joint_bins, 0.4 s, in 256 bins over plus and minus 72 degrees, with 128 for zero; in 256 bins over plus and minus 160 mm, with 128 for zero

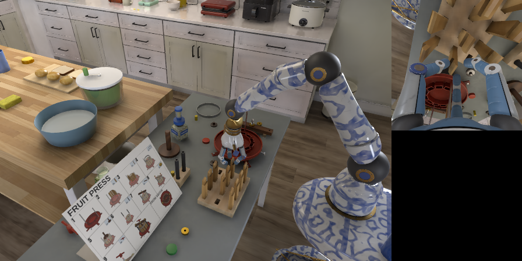R joints 7 31 4 106 -3 43 -1, 511 -27 899, 0 0 -100, 100 0 0, 32, tips 0 -24 146, 21 12 147, -21 12 146. Torso joints 534. Base. Camera 234 786 1703, 38 -70 -61, -88 -47 -1

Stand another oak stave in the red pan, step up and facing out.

128 128 128 128 128 128 128 37 128 132 128 122 124 128 133 126 128 128 128 128 128
